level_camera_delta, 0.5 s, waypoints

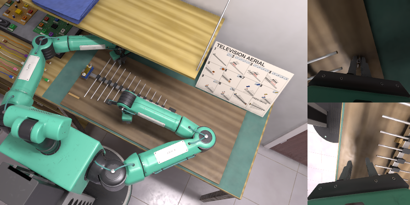R -77 1246 451, 0 100 -1, 6 1 100, 40. L -139 1321 830, 1 100 0, 84 -1 54, 12. Base. Camera 1343, 4 92 40, 100 -4 0

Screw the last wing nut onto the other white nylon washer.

L500470499500500500488 B500500500
